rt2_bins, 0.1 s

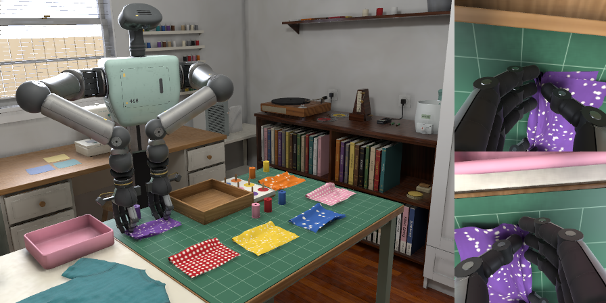R 470 -202 17, 0 0 -100, -96 -27 1, 1, tips 0 -19 143, 23 -3 145, 0 0 146, -23 -2 146. L 434 -69 17, 0 -1 -100, 96 27 0, 3, tips 0 22 144, 23 1 144, 0 2 145, -23 3 145. Base. Camera 1768 -462 624, -86 43 -27, 45 89 -4

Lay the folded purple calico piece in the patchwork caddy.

0 128 128 128 128 128 128 255 128 128 128 128 128 128 128 128 128 128 128 128 128 128 128 128 128 128 254 128 128 128 128 128 128 128 128 128 128 128 128 128 128 128
